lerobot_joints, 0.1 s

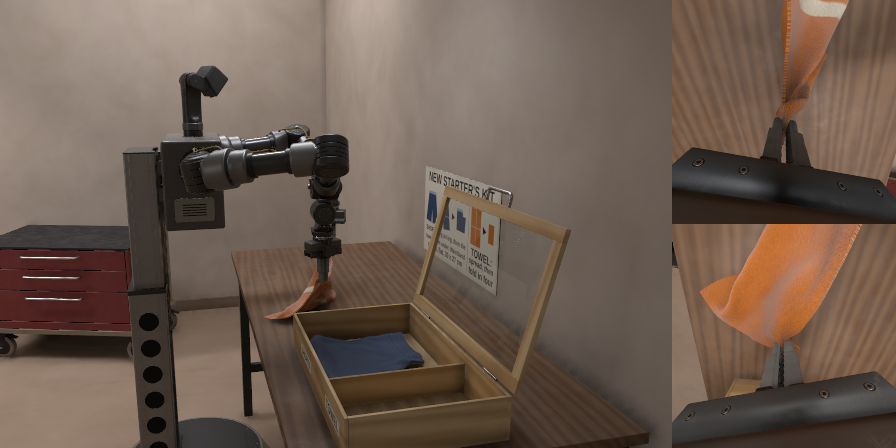R joints 102 28 -124 122 -61 -5 -111, 428 -214 141, 0 0 -100, 94 34 0, 3. L joints 98 17 -112 96 -70 5 58, 526 138 165, 0 0 -100, -94 35 0, 7. Torso joints 802. Base. Camera 77 -2017 717, 21 95 -22, 98 -21 -1
{"right_j1.pos": 102.0, "right_j2.pos": 28.2, "right_j3.pos": -123.7, "right_j4.pos": 121.9, "right_j5.pos": -60.6, "right_j6.pos": -4.9, "right_j7.pos": -110.9, "right_grip.pos": 3, "left_j1.pos": 98.1, "left_j2.pos": 16.8, "left_j3.pos": -112.0, "left_j4.pos": 96.3, "left_j5.pos": -69.7, "left_j6.pos": 5.4, "left_j7.pos": 58.4, "left_grip.pos": 7, "t1.pos": 801.9, "forward.pos": 0.0, "left.pos": 0.0, "turn_left.pos": 0.0}

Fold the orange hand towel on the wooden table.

{"right_j1.pos": 106.2, "right_j2.pos": 30.3, "right_j3.pos": -122.5, "right_j4.pos": 123.8, "right_j5.pos": -62.1, "right_j6.pos": -0.4, "right_j7.pos": -112.5, "right_grip.pos": 0, "left_j1.pos": 102.6, "left_j2.pos": 18.4, "left_j3.pos": -112.4, "left_j4.pos": 102.0, "left_j5.pos": -69.9, "left_j6.pos": 9.0, "left_j7.pos": 66.0, "left_grip.pos": 6, "t1.pos": 803.8, "forward.pos": 0.0, "left.pos": 0.0, "turn_left.pos": 0.0}
